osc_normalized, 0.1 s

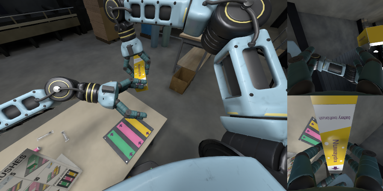R 473 -134 1299, -24 -20 -95, -29 -92 27, 46, tips 19 -31 131, 19 31 131, -19 31 131, -19 -31 131. L 317 -88 1304, -27 -92 -29, 90 -35 27, 100, tips 18 58 131, 19 -58 131, -19 -59 131, -19 59 131. Base. Head -20 50. Camera 127 -26 1565, 60 -22 -77, -34 -94 0

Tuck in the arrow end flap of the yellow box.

[0.000, 0.000, 0.000, 0.000, 0.000, 0.000, 0.45, 0.000, 0.000, 0.000, 0.000, 0.000, 0.000, 0.000, 0.000, 0.000, 0.000, 0.000, 0.000, 0.011, 0.006, -0.026, -0.023, -0.100, -0.031, -0.82, 0.006, 0.006, -0.004, 0.000, 0.000, 0.000, 0.000, 0.000, 0.000, 0.000, 0.000, 0.000, 0.000, 0.000, 0.000, 0.000, 0.000]
